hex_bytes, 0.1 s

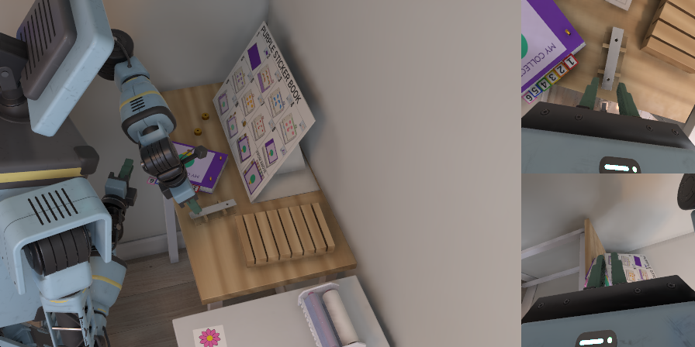R -291 1265 1183, 15 -3 99, 9 -100 -4, 12. L -116 1274 1072, 32 94 14, 40 0 -92, 33. Base. Camera 2154, 3 73 68, 100 -4 0

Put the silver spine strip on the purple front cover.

800800800800800800E3E7E67F785E800800800B25800800800
